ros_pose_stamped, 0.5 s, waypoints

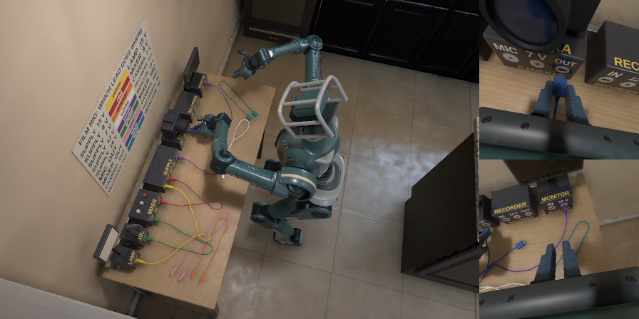R 442 -331 981, 61 0 -79, -1 -100 0, 12. L 576 -56 830, 72 0 -70, 0 -100 0, 21. Base. Camera 138 848 2429, 10 -44 -89, -97 -25 2
right_pose: {position: {x: 0.4423, y: -0.3308, z: 0.9812}, orientation: {x: -0.947, y: 0.005, z: -0.322, w: 0.000}}
right_gripper: {position: 0.0125}
left_pose: {position: {x: 0.5765, y: -0.0556, z: 0.8304}, orientation: {x: 0.921, y: 0.000, z: 0.389, w: 0.002}}
left_gripper: {position: 0.0207}
base: {forward: 0.0000, left: 0.0000, turn_left: 0.000}

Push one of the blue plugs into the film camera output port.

left_pose: {position: {x: 0.5999, y: -0.0565, z: 0.8300}, orientation: {x: 0.919, y: 0.000, z: 0.393, w: 0.004}}
left_gripper: {position: 0.0006}
base: {forward: -0.0003, left: 0.0001, turn_left: 0.000}
